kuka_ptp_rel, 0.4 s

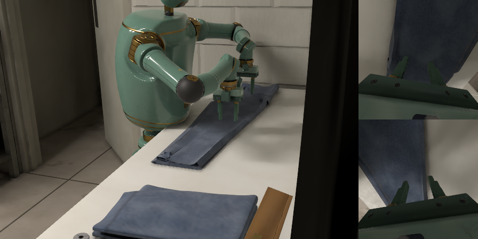R joints 79 38 -82 125 114 -119 35, 380 -128 80, 0 -1 -100, 100 1 0, 51. L joints 81 65 -86 135 109 -105 14, 355 252 79, 0 0 -100, -100 -1 0, 51. Torso joints 281. Base. Camera 872 -1826 700, -36 87 -33, 93 37 -4

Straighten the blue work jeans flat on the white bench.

R: PTP_REL {A1 0.21, A2 0.12, A3 -0.17, A4 0.80, A5 0.03, A6 -0.07, A7 0.73}
L: PTP_REL {A1 0.11, A2 0.42, A3 0.00, A4 0.95, A5 -0.05, A6 -0.09, A7 0.56}
SET_base({forward -10.8, left 0.2, turn_left 0.00})
